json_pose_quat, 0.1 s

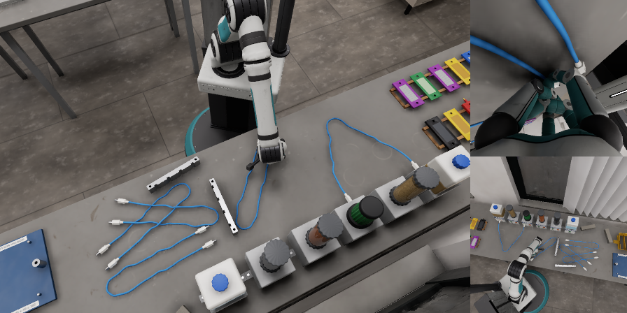R 357 234 12, -50 4 -87, -86 8 50, 20, tips 0 23 109, 9 -1 144, -16 -17 83, 4 -6 127, -10 -2 143. Base. Camera 930 208 1097, -42 -9 -90, -21 98 0
{"arm": {"position": [0.357, 0.234, 0.012], "rotation": [0.176, 0.653, -0.712, -0.188], "gripper": 0.020, "thumb": [0.000, 0.023, 0.109], "index": [0.009, -0.001, 0.144], "middle": [-0.016, -0.017, 0.083], "ring": [0.004, -0.006, 0.127], "little": [-0.010, -0.002, 0.143]}, "base": [0.000, 0.000, 0.000]}

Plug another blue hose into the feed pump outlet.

{"arm": {"gripper": 0.030, "thumb": [0.000, 0.028, 0.100], "index": [-0.008, 0.000, 0.133], "middle": [-0.013, -0.017, 0.093], "ring": [0.012, -0.016, 0.110], "little": [0.001, -0.002, 0.137]}}
